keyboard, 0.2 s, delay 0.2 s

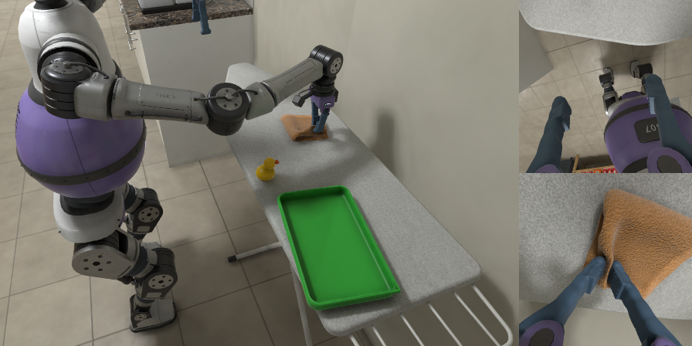R 175 649 916, 0 100 -1, -29 1 96, 4. L -181 431 1157, 0 100 0, 36 0 -93, 100. Camera 1563, 0 68 74, 100 0 0

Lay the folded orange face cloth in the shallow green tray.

R> a3 r5 q1 x4
